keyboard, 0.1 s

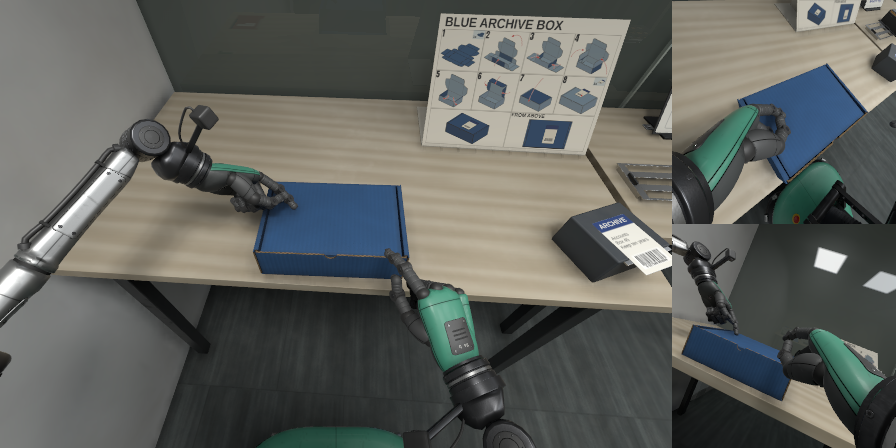R 95 450 221, -39 60 70, -3 -77 64, 0, tips 32 78 95, 29 110 121, 5 41 64, -10 38 59, -22 38 55. L -115 434 350, 53 66 -52, -37 -38 -85, 0, tips 32 -78 94, 29 -106 122, 6 -40 64, -10 -38 59, -22 -37 54. Base. Head 0 45. Camera 1295, 0 78 62, 100 0 0

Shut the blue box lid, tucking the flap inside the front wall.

R> d1 r1
